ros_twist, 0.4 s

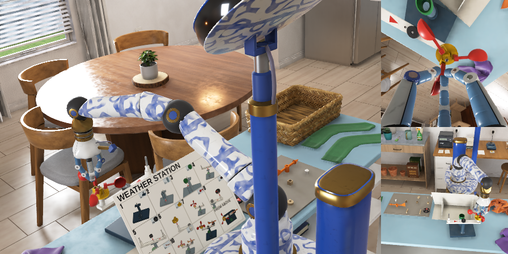R 648 168 248, 6 0 -100, -6 100 0, 5, tips 0 -17 147, 7 4 145, -6 3 146. Base. Camera -594 828 1048, 67 -60 -43, -70 -71 -10

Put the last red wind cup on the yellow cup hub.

twist: {linear: {x: 0.001, y: 0.003, z: -0.022}, angular: {x: -0.01, y: -0.14, z: -0.16}}
gripper: {position: 0.000}
thumb: {thumb_x: 0.000, thumb_y: 0.000, thumb_z: 0.000}
index: {index_x: 0.000, index_y: 0.000, index_z: 0.000}
middle: {middle_x: 0.000, middle_y: 0.000, middle_z: 0.000}
cmd_vel: {linear: {x: 0.000, y: 0.000}, angular: {z: 0.000}}
